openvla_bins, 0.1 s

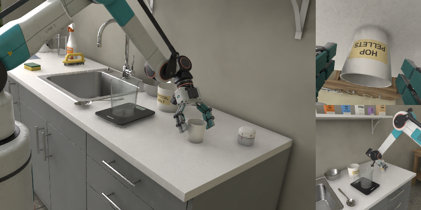R 146 84 1167, 23 93 -28, 89 -9 44, 105. Camera 514, 7 -94 -34

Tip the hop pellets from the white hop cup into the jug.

128 128 128 128 128 128 138
